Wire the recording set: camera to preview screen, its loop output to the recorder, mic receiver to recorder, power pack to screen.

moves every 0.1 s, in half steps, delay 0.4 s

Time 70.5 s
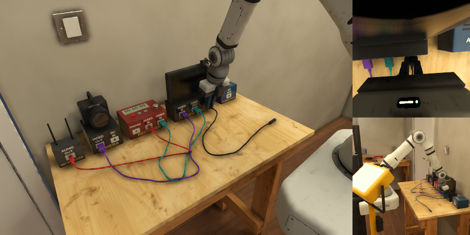C532 R527619452486596522585500553010e561483397

hold
hold
hold
hold
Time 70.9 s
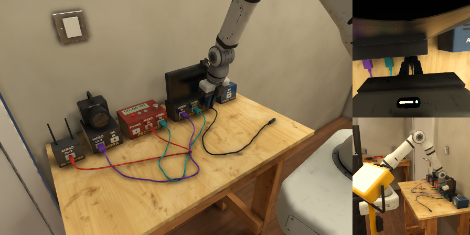C532 R527619452486597522585500552010e561483397

hold
hold
hold
hold
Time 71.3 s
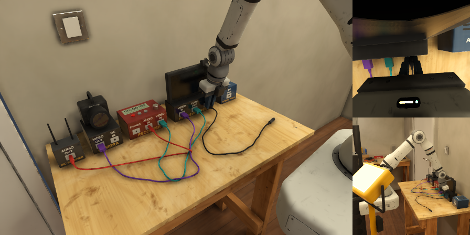C532 R527619452486597522585500552010e561483397

hold
hold
hold
hold
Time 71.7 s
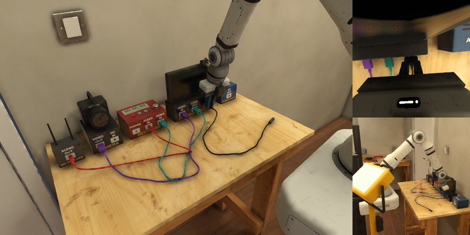C532 R527619452486597522585500552010e561483397

hold
hold
hold
R503498497500500500515
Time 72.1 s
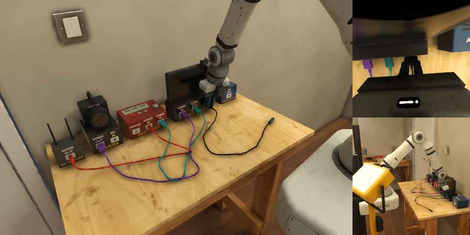C532 R527619452486597522585500552010e561483397

hold
hold
hold
hold
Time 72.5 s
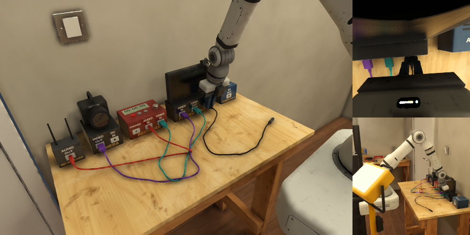C532 R527619452486597522585500552010e561483397

R508484493500504500500
R516464485500508500500
R536454478500522500500
R558462473500536500500
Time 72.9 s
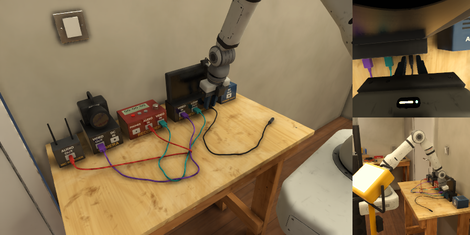C532 R527619452486596522585500552025e561483397

R578476468498550501500
R586486463498556501500
R594492460500560500500
R594496460499562498500
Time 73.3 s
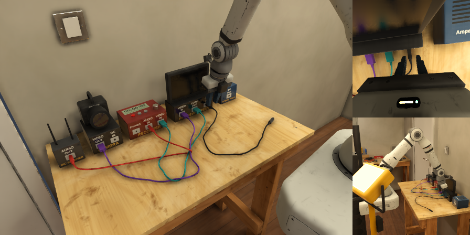C532 R531613449488596523589500546025e564478393

R596500459499562498500
R596502459500560500500
R592508461500560500500
R588514462500560500500
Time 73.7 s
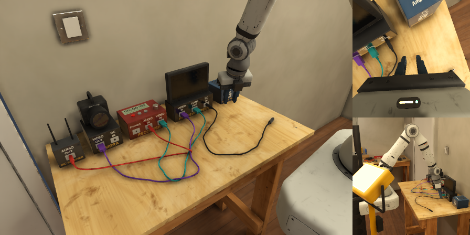C532 R548609442497597526599501510025e571471388

R573522468500552500500
R560524473500544500500
R542522480499532498500
R527516486499522498500
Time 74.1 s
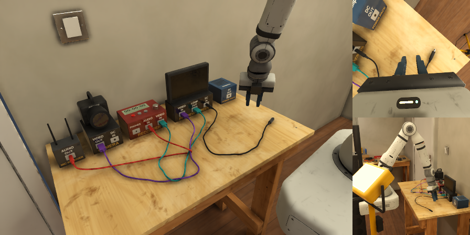C532 R568610434508597524595501468025e578468386

R514510492
hold
hold
hold
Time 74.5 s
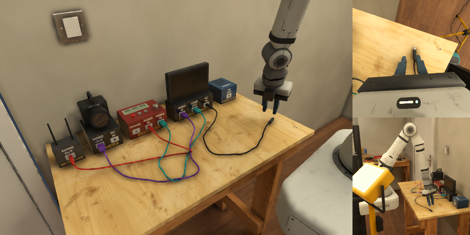C532 R581614428515597520580500440025e581469389

R500522506502502499495
R501544508
R500548506
R501534502
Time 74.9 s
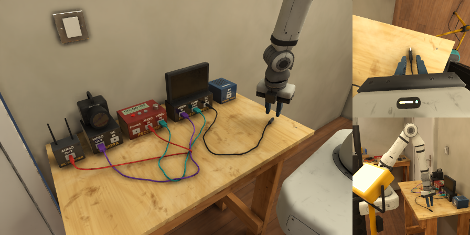C532 R583616427516597519577500436025e582470390

R502518499
R500506500502500499480
hold
R500498500500500500500
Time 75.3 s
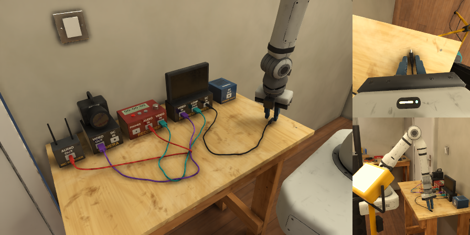C532 R583623429517597520577500436020e579475397

hold
R500496500
R497480503500496500500
R493462509500488500500
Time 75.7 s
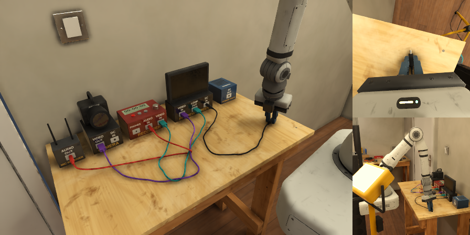C532 R583625429517596521577500436010e579477399

R484452521500474500500
R476454533500460500500
R468460544500450500500
R464468550500446500500
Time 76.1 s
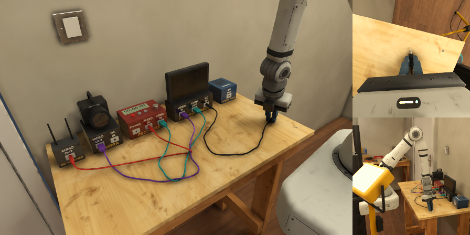C532 R583623429517596520577500436010e579476397

R462478553500446500500
R464488552500450500500
R464496550500452500500
R465498548500454500500
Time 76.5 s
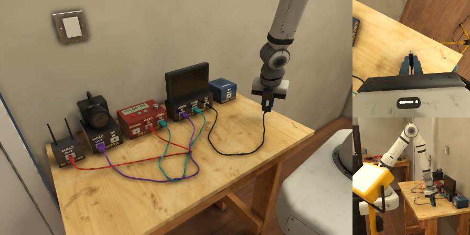C532 R578614435511596524591500458010e581470391

R464500546500454500500
R464500546500456500500
R464506546500452500500
R464514546500450500500
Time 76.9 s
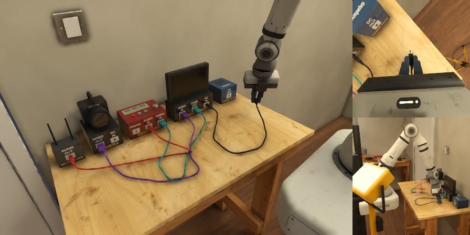C532 R570611446502596526600500492010e581471392

R468524540500454500500
R474530533500460500500
R481528524500470500500
R486520520501484502500
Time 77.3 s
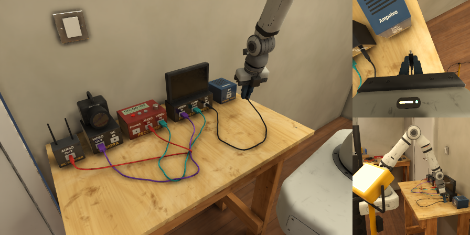C532 R563612455494596525597500524010e580474396

R492510512501494502500
R495504504500498500500
hold
hold
